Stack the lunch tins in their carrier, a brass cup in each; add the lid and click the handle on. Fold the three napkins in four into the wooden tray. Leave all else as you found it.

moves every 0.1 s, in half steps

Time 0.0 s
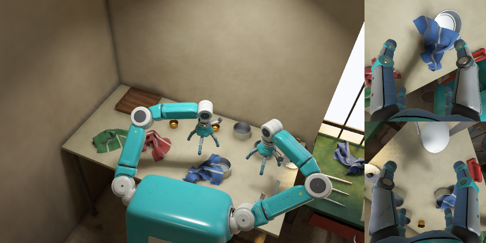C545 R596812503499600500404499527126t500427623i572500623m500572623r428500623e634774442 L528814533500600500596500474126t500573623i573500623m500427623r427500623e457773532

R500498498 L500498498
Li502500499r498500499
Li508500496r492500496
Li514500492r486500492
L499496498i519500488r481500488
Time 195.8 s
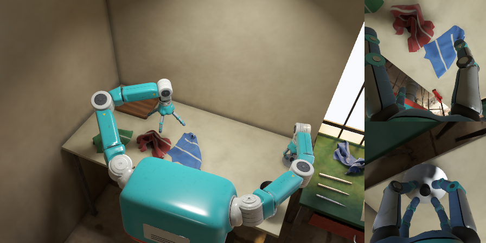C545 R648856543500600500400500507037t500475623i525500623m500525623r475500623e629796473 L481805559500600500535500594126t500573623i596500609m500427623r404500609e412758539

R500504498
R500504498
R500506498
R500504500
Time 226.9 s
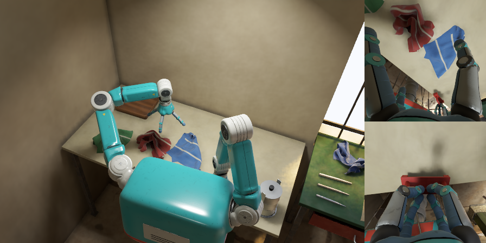C545 R545840480500600500520500402011t500489623i513500623m500513624r487500623e551716461 L481805559500600500535500594126t500573623i596500609m500427623r404500609e412758539

R500476502t500526480i463500467m500462466r537500468
R500486500t500526479i462500465m500461464r537500466
R500492500t500527479m500460463r538500465
Rt500528478i461500463m500460462r539500464
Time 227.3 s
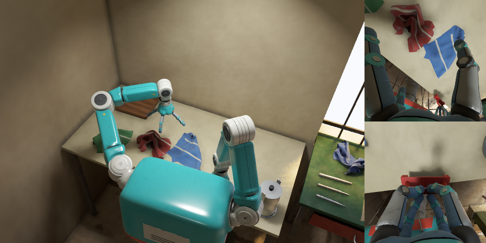C545 R545837481500600500521500402011t500489622i513500623m500513624r487500623e552714458 L481805559500600500535500594126t500573623i596500609m500427623r404500609e412758539

Rt500528477i460500462m500459460r539500462
Rt500529476i460500460m500459459r540500461
R500496498500502500500t500529475i459500459m500458457r540500459
R505488503500506500500
R510476509500510500500t500530474i458500457m500457455r541500457
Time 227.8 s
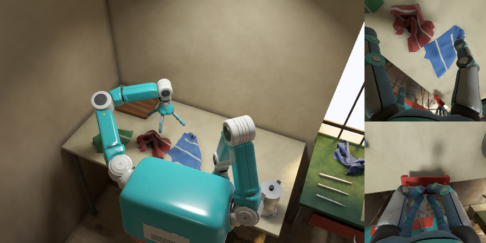C545 R545836481500600500519500402011t500489622i513500623m500513624r487500623e553714457 L481805559500600500535500594126t500573623i596500609m500427623r404500609e412758539

R516462512500514500500t500531473i458500455m500457454r542500456
R519454515500518500500t500531472i458500454m500456453r542500455
R522448520500522500500e542480469
R526444522500522500500e568482473
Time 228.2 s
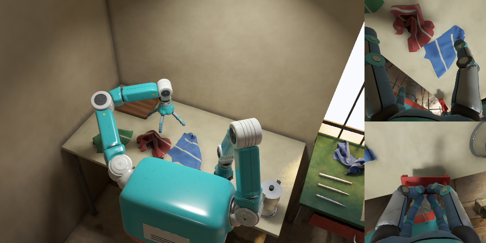C545 R549827485499600500505500400011t500489622i513500623m500513624r487500623e559710450 L481804559500600500535500594126t500573623i596500609m500427623r404500609e412758539

R528444523500524500500e576488475
R528444521500524498500e572494474
R530444519500524498500e570498473
R533446516500526498500e568502473
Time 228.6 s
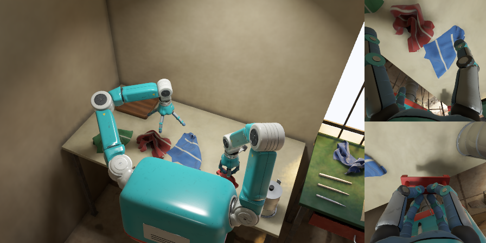C545 R556815490500600500487500401011t500489622i513500623m500513624r487500623e575708444 L481805559500600500535500594126t500573623i596500609m500427623r404500609e412758539

R535454508498528500500e561504475
R533464501500528500500e554506478
R527474498500528498500e545506482
R524480495500530500500e537508484
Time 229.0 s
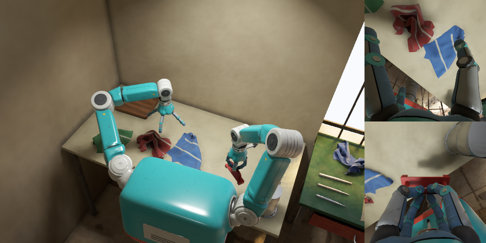C545 R563807491500600500467500406011t500489622i513500623m500513624r487500623e587709438 L481804559500600500535500594126t500573623i596500609m500427623r404500609e412758539

R524482495500530500500e535508483
R526484494500530500500e537510482
R527486490500530498500e539512482
R527486488500530498500e541514481
